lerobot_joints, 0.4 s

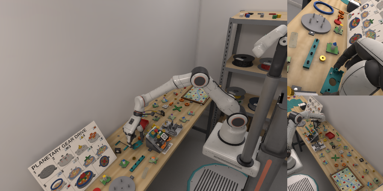R joints -24 36 88 32 60 -97, 569 390 54, -18 3 -98, 19 98 0, 44, tips 21 22 177, 21 111 178, 9 64 90, -14 60 80, -31 59 72. Torso joints 504. Base. Camera -60 1024 1004, 54 -65 -54, -80 -60 -8
{"j1.pos": -24.1, "j2.pos": 36.2, "j3.pos": 88.1, "j4.pos": 31.8, "j5.pos": 59.5, "j6.pos": -96.9, "grip.pos": 32, "thumb_x.pos": 21.4, "thumb_y.pos": 22.2, "thumb_z.pos": 176.8, "index_x.pos": 21.4, "index_y.pos": 111.2, "index_z.pos": 178.1, "middle_x.pos": 8.8, "middle_y.pos": 63.7, "middle_z.pos": 89.9, "ring_x.pos": -14.4, "ring_y.pos": 60.2, "ring_z.pos": 79.8, "little_x.pos": -31.1, "little_y.pos": 59.4, "little_z.pos": 72.1, "t1.pos": 504.4, "forward.pos": 0.0, "left.pos": 0.0, "turn_left.pos": 0.0}

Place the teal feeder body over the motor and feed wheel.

{"j1.pos": -21.4, "j2.pos": 28.3, "j3.pos": 96.5, "j4.pos": 36.5, "j5.pos": 45.6, "j6.pos": -78.5, "grip.pos": 21, "thumb_x.pos": 22.4, "thumb_y.pos": 34.7, "thumb_z.pos": 174.9, "index_x.pos": 22.4, "index_y.pos": 99.6, "index_z.pos": 177.0, "middle_x.pos": 8.8, "middle_y.pos": 63.8, "middle_z.pos": 89.9, "ring_x.pos": -14.3, "ring_y.pos": 59.8, "ring_z.pos": 80.2, "little_x.pos": -30.4, "little_y.pos": 59.1, "little_z.pos": 72.3, "t1.pos": 504.4, "forward.pos": -0.1, "left.pos": 0.0, "turn_left.pos": 0.0}
